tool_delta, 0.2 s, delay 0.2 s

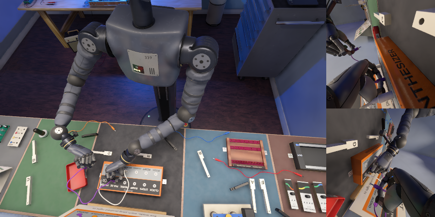R -426 810 98, 7 47 -88, 100 0 8, 0, tips 18 35 106, 19 55 108, 7 45 62, -10 43 56, -22 41 51. L -308 887 42, -9 48 -87, 100 5 -8, 0, tips 17 -36 107, 19 -55 109, 7 -45 62, -10 -43 56, -22 -41 51. Base. Camera 944, -5 88 46, 100 6 0

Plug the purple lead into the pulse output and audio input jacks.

R500500500500500500501t501507497i501494497m500499501r500500500l500500501 L502500499501500499502t500502500i500498500m500500500r501500500l500500500 B500500500
